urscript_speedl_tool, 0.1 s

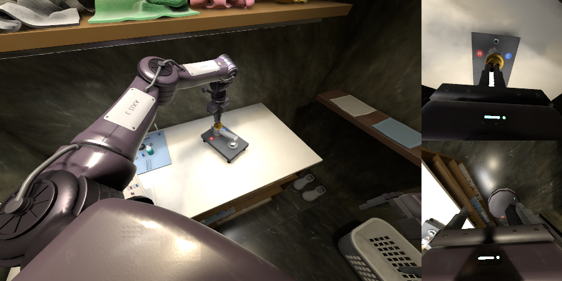R 407 392 42, 0 100 0, 3 0 -100, 110. L 35 510 572, 0 100 0, 73 0 68, 9. Base. Camera 686, 0 77 64, 100 0 0

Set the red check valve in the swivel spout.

speedl(in_tool([0.000, 0.000, 0.000, 0.00, 0.00, 0.00]), a=5) # right
rq_move(0) # right
speedl(in_tool([0.001, -0.002, 0.019, 0.00, 0.00, 0.00]), a=5) # left
rq_move(255) # left
set_base([0.000, 0.000, 0.00])
